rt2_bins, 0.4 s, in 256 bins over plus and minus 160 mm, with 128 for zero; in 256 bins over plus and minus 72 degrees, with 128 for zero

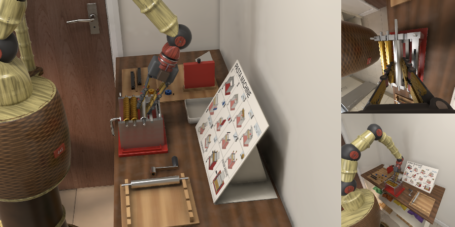R 444 207 128, -41 -22 -88, 77 43 -47, 24. Base. Camera 1177 -1131 1026, -37 77 -52, 91 40 -5

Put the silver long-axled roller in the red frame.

0 128 128 127 128 128 128 180 128 128 128
